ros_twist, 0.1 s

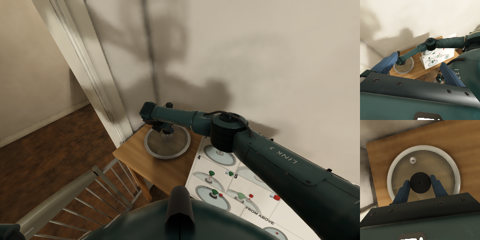R 578 68 946, 40 -25 -88, -53 -85 0, 52. L 245 147 1446, 47 -67 -58, -88 -42 -23, 110. Base. Head 0 42. Camera 113 0 1431, 74 0 -67, 0 -100 0

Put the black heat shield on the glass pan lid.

right_twist: {linear: {x: 0.003, y: 0.013, z: -0.014}, angular: {x: 0.00, y: 0.00, z: 0.00}}
right_gripper: {position: 0.046}
left_twist: {linear: {x: 0.000, y: 0.000, z: 0.000}, angular: {x: 0.00, y: 0.00, z: 0.00}}
left_gripper: {position: 0.110}
cmd_vel: {linear: {x: 0.000, y: 0.000}, angular: {z: 0.00}}
head: {pan: 0.00, tilt: 0.00}
